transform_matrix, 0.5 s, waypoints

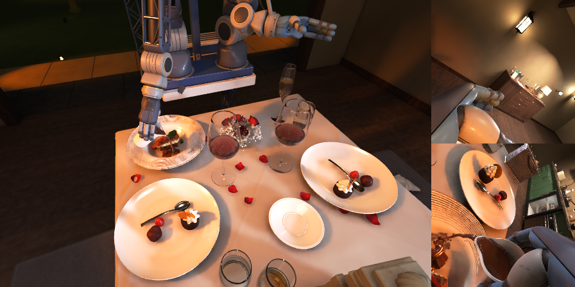R 566 -290 132, -13 -21 -97, 93 -36 -5, 49, tips 13 8 104, 18 68 105, 4 70 105, -10 67 102. L 658 183 418, 99 10 5, 10 -99 12, 81, tips 13 10 103, 18 -89 104, 3 -89 105, -11 -90 102. Camera 1145 -251 604, -68 21 -70, 31 95 -2
right matrix: 0.335 0.933 -0.132 0.566 0.910 -0.356 -0.211 -0.290 -0.244 -0.050 -0.968 0.132; gripper: 0.049; thumb: 0.013 0.008 0.104; index: 0.018 0.068 0.105; middle: 0.004 0.070 0.105; ring: -0.010 0.067 0.102
left matrix: -0.059 0.098 0.993 0.658 0.112 -0.988 0.104 0.183 0.992 0.118 0.047 0.418; gripper: 0.081; thumb: 0.013 0.010 0.103; index: 0.018 -0.089 0.104; middle: 0.003 -0.089 0.105; ring: -0.011 -0.090 0.102

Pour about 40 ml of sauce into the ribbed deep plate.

right matrix: 0.325 0.932 -0.164 0.567 0.885 -0.360 -0.296 -0.289 -0.335 -0.049 -0.941 0.129; gripper: 0.034; thumb: 0.014 0.037 0.098; index: 0.017 0.050 0.102; middle: 0.003 0.060 0.103; ring: -0.010 0.063 0.102
left matrix: -0.060 0.098 0.993 0.658 0.112 -0.988 0.104 0.182 0.992 0.118 0.048 0.418
